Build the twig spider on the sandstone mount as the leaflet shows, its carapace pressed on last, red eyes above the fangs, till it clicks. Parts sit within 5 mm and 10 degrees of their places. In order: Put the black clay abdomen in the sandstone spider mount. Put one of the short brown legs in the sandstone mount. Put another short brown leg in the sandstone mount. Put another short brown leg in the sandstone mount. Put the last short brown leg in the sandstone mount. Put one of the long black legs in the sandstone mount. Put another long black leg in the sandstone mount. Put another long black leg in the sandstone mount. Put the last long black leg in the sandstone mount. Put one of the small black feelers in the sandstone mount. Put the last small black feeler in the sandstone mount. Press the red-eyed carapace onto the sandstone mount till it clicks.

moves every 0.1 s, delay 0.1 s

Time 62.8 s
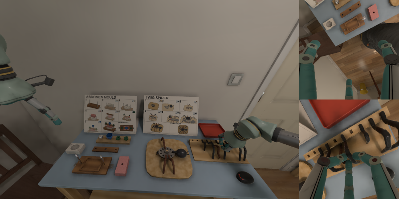C531 R610638346501595530547526416012t500487646i516509647m491505646e637563266 L399561312500600500600500500142t500582647i571459647m429459647e364527256

R500481499
R499487499
R499494499
hold
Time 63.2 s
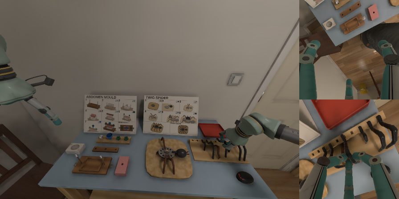C531 R610633346501595530547526416012t500487646i516509647m491505646e637561265 L399561312500600500600500500142t500582647i571459647m429459647e364527256

hold
hold
R503499498
R507500498
R513502497500501499500
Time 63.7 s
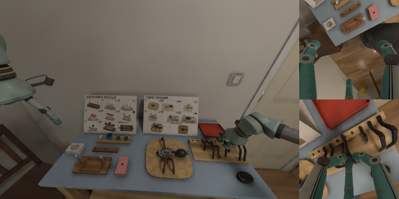C531 R610633346501595530547526416012t500487646i516509647m491505646e637561265 L399561312500600500600500500142t500582647i571459647m429459647e364527256

R517503497500502499500
R516503498
R513501498500501499500
hold
